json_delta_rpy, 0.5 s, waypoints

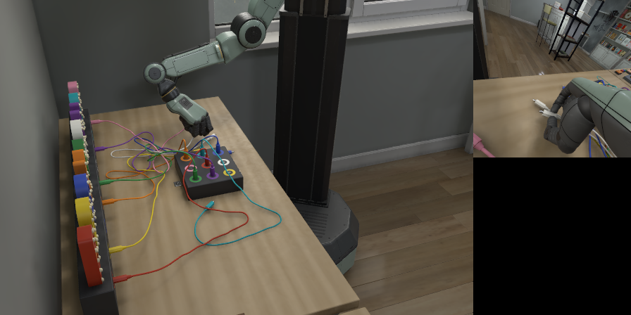R 359 -320 27, -19 4 -98, 29 96 -2, 0, tips 22 43 128, 24 68 130, 8 54 76, -14 51 68. Base. Camera 1710 186 840, -82 -22 -53, -26 97 -1

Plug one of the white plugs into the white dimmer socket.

{"arm": {"position": {"x": 2.4, "y": -0.6, "z": 44.4}, "rotation": {"roll": -8.9, "pitch": -7.3, "yaw": -7.2}, "thumb": {"thumb_x": 3.0, "thumb_y": 17.6, "thumb_z": -9.4}, "index": {"index_x": 3.5, "index_y": -16.5, "index_z": -9.6}, "middle": {"middle_x": 0.0, "middle_y": -0.1, "middle_z": 0.0}, "ring": {"ring_x": 0.0, "ring_y": 0.3, "ring_z": -0.7}}, "base": {"forward": 0.1, "left": 0.0, "turn_left": 0.0}}
